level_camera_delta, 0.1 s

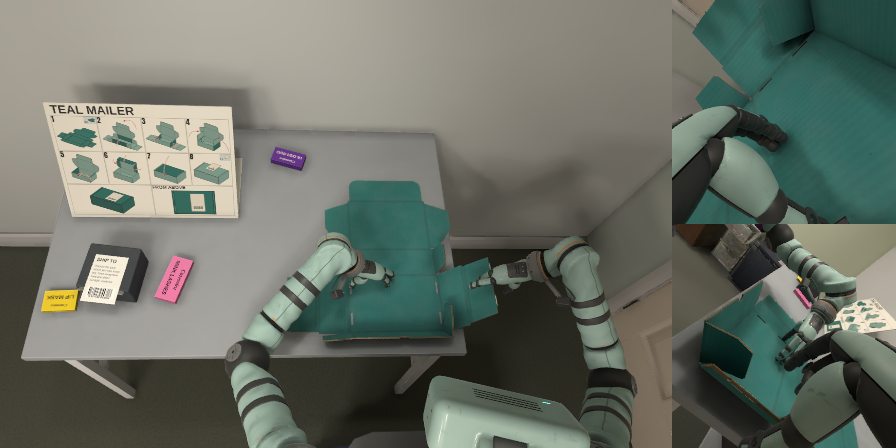R 424 1067 425, -18 98 1, -98 -18 3, 48, tips 13 -2 104, 12 81 104, 5 36 62. L 169 1179 471, 2 100 0, -99 2 -12, 76, tips 12 5 104, 18 -83 106, 4 -83 105. Base. Camera 1974, 6 88 48, 100 -7 0

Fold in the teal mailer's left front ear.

R491472512499500496501t500500500i500500500m500500500 L497476499500497500500t500500500i500500500m500500500 B500500500
